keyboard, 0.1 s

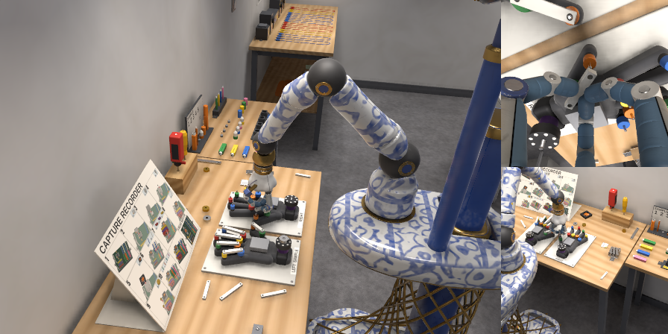R 59 934 1217, 0 100 0, -47 0 88, 5, tips 0 -16 133, 5 6 131, -7 6 131. Base. Camera 1013, 1 54 84, 100 -3 0

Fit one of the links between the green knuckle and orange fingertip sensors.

> a1 f2 q1 x5
